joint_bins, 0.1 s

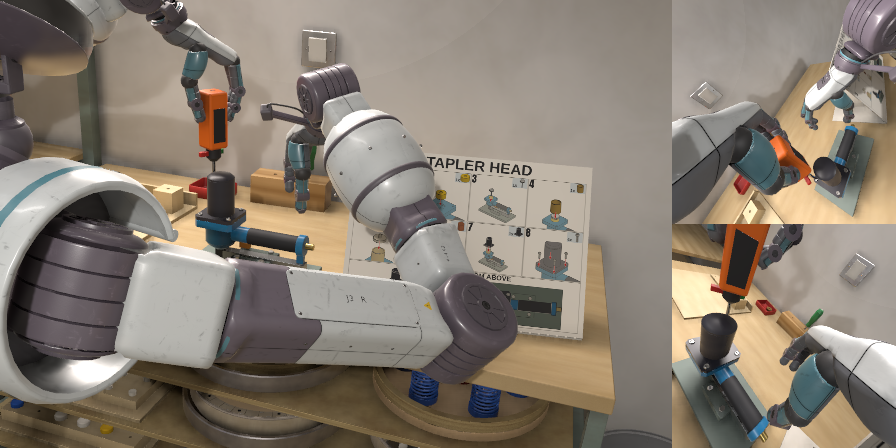R joints 102 38 -46 113 67 -87 24, 736 -66 165, 2 5 -100, 79 61 5, 75, tips 22 10 153, 34 106 155, 9 106 154. L joints 138 48 -71 114 84 -85 43, 687 100 305, -1 0 -100, -91 41 1, 34, tips 29 -30 153, 33 -87 155, 8 -84 153. Torso joints 287. Base. Camera -325 -712 594, 82 44 -37, 49 -87 6

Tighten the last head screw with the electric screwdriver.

128 128 128 128 128 128 128 161 128 128 128 128 128 128 128 128 128 128 128 128 128 128 128 128 42 128 128 128 128 128 128 128 128 128 128 128 128 128
